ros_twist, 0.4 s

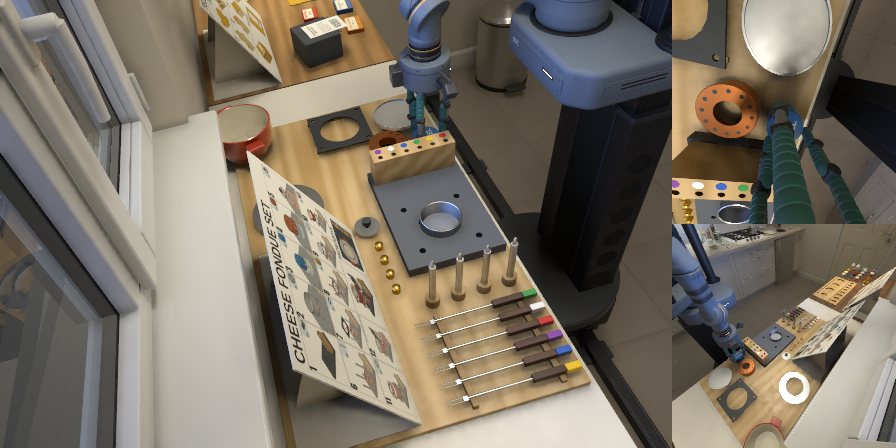R 357 -16 856, 0 0 -100, -57 -82 0, 57. Base. Camera 694 929 1662, -7 -68 -73, -96 24 -13

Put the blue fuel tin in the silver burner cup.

twist: {linear: {x: 0.000, y: 0.000, z: 0.006}, angular: {x: 0.00, y: 0.00, z: 0.00}}
gripper: {position: 0.048}
cmd_vel: {linear: {x: 0.000, y: 0.000}, angular: {z: 0.000}}
